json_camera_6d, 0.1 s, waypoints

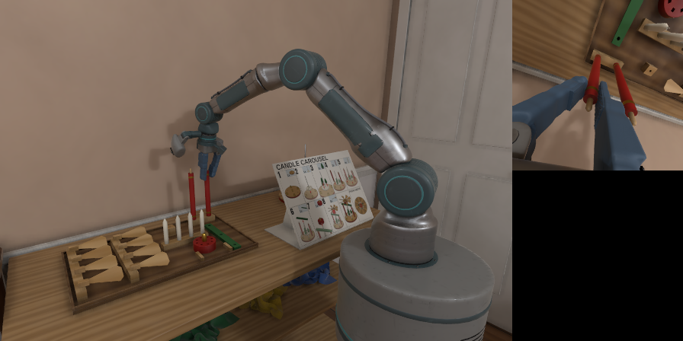R -198 22 1158, -14 91 40, -74 17 -65, 18. Base. Camera 507, 0 -97 -25
{"arm": {"position": [-0.198, 0.022, 1.158], "rotation": [0.654, 0.386, -0.651, -0.744, 0.172, -0.646], "gripper": 0.018}, "base": [0.000, 0.000, 0.000]}

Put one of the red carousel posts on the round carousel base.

{"arm": {"position": [-0.195, -0.004, 1.153], "rotation": [0.653, 0.386, -0.651, -0.743, 0.158, -0.651], "gripper": 0.000}, "base": [0.000, 0.000, 0.000]}
